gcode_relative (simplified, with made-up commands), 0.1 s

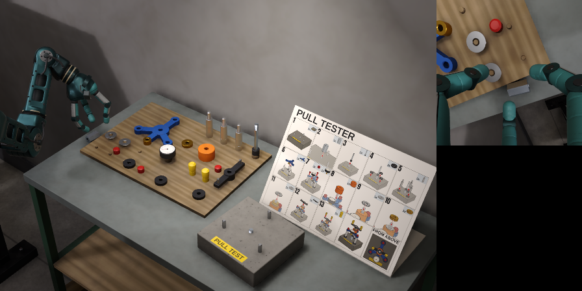R 531 4 89, -2 -31 -95, -41 87 -28, 58, tips 0 -37 153, 32 19 153, -32 19 153. Base. Camera -759 -1131 1271, 70 38 -61, 47 -88 -1

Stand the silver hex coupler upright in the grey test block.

G91 G1 X3.9 Y8.7 Z4.4 A4.2 B0.1 C4.4 S57.8
